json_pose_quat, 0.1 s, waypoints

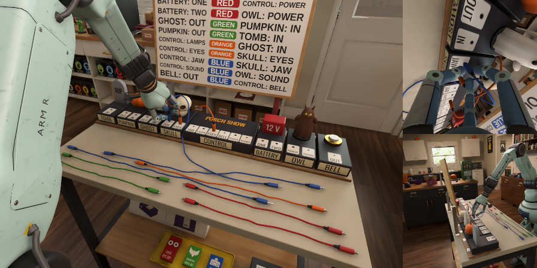R 587 146 93, 51 -7 -86, 84 -17 52, 20, tips 0 -18 146, 16 10 147, -16 9 147. Base. Camera -41 -224 491, 77 30 -56, 36 -93 0
{"arm": {"position": [0.587, 0.146, 0.093], "rotation": [0.199, 0.742, 0.615, 0.180], "gripper": 0.020, "thumb": [0.000, -0.018, 0.146], "index": [0.016, 0.010, 0.147], "middle": [-0.016, 0.009, 0.147]}, "base": [0.000, 0.000, 0.000]}

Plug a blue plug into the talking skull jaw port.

{"arm": {"position": [0.590, 0.147, 0.100], "rotation": [0.117, 0.732, 0.662, 0.111], "thumb": [0.000, -0.017, 0.147], "index": [0.016, 0.009, 0.147], "middle": [-0.015, 0.009, 0.147]}}
